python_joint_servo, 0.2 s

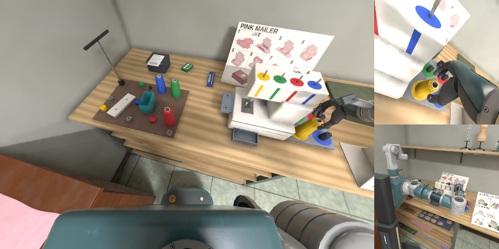R joints 103 110 -100 113 70 -60 27, 388 -525 130, 0 0 -100, 93 -36 0, 55, tips 15 11 125, 24 81 126, 6 81 125, -10 42 57, -22 41 53. Torso joints 635. Base. Head 0 59. Camera 119 -6 540, 52 0 -86, 0 -100 0
arm.servo_j([1.798, 1.925, -1.754, 1.965, 1.222, -1.039, 0.478])
arm.gripper.move(0.055)
arm.move_thumb(0.015, 0.011, 0.125)
arm.move_index(0.024, 0.081, 0.126)
arm.move_middle(0.006, 0.081, 0.125)
arm.move_ring(-0.010, 0.042, 0.057)
arm.move_little(-0.022, 0.041, 0.053)
torso.move(0.635)
base.move(0.000, 0.000, 0.000)
head.move(-0.001, 1.027)

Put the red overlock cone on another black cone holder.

arm.servo_j([1.872, 1.938, -1.649, 1.991, 1.283, -1.206, 0.437])
arm.gripper.move(0.062)
arm.move_thumb(0.015, 0.009, 0.125)
arm.move_index(0.024, 0.085, 0.126)
arm.move_middle(0.006, 0.084, 0.125)
arm.move_ring(-0.010, 0.040, 0.062)
arm.move_little(-0.021, 0.040, 0.058)
torso.move(0.636)
